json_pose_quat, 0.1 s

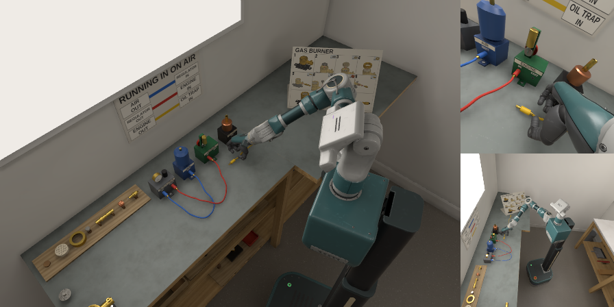R 521 -309 27, 8 23 -97, 96 -28 1, 14, tips 17 27 106, 18 67 107, 6 43 74, -10 40 66, -21 40 59. Base. Camera 74 571 1227, 30 -56 -77, -89 -45 -3
{"arm": {"position": [0.521, -0.309, 0.027], "rotation": [0.070, -0.794, -0.596, -0.102], "gripper": 0.014, "thumb": [0.017, 0.027, 0.106], "index": [0.018, 0.067, 0.107], "middle": [0.006, 0.043, 0.074], "ring": [-0.010, 0.040, 0.066], "little": [-0.021, 0.040, 0.059]}, "base": [0.000, 0.000, 0.000]}

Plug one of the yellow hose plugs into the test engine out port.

{"arm": {"position": [0.522, -0.305, 0.023], "middle": [0.007, 0.044, 0.074], "ring": [-0.010, 0.040, 0.065]}}
